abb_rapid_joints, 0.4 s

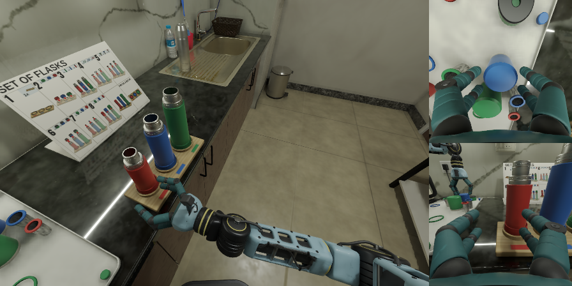R joints 20 28 -73 120 -33 -15 149, 340 153 937, 43 90 0, 90 -43 0, 69, tips 19 -42 131, 19 43 132, -19 42 131, -19 -43 132. L joints 99 112 -96 100 -93 93 -29, 288 593 933, 0 0 -100, 96 -29 0, 62, tips 18 39 131, 19 -39 131, -19 -39 131, -19 39 131. Torso joints 667. Base. Camera 131 0 1367, 68 -2 -74, -3 -100 0
T_ROB_R: MoveAbsJ [20.2,28.3,-73.4,120.5,-33.0,-15.2,149.4], vmax, fine, tool0;
T_ROB_R: g_MoveTo 68.9;
T_ROB_R: Set_thumb [18.6,-42.4,131.2];
T_ROB_R: Set_index [18.6,42.7,131.6];
T_ROB_R: Set_middle [-18.6,42.1,131.4];
T_ROB_R: Set_ring [-18.6,-42.7,131.6];
T_ROB_L: MoveAbsJ [99.3,112.1,-96.2,100.1,-93.2,92.6,-28.6], vmax, fine, tool0;
T_ROB_L: g_MoveTo 61.7;
T_ROB_L: Set_thumb [18.3,38.9,131.3];
T_ROB_L: Set_index [18.6,-39.0,130.9];
T_ROB_L: Set_middle [-18.6,-39.2,130.9];
T_ROB_L: Set_ring [-18.6,39.4,131.0];
Set_torso [667.4];
Set_base [0.0,0.0,0.0];

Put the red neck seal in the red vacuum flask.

T_ROB_R: g_MoveTo 68.8;
T_ROB_R: Set_thumb [18.6,-42.2,131.2];
T_ROB_R: Set_index [18.6,42.9,131.6];
T_ROB_R: Set_middle [-18.6,43.0,131.6];
T_ROB_R: Set_ring [-18.6,-42.9,131.6];
T_ROB_L: MoveAbsJ [99.2,111.4,-93.5,99.7,-92.7,95.6,-28.5], vmax, fine, tool0;
T_ROB_L: g_MoveTo 61.6;
T_ROB_L: Set_thumb [18.2,38.9,131.3];
T_ROB_L: Set_ring [-18.6,39.1,131.0];
Set_base [-0.1,-0.1,0.0];
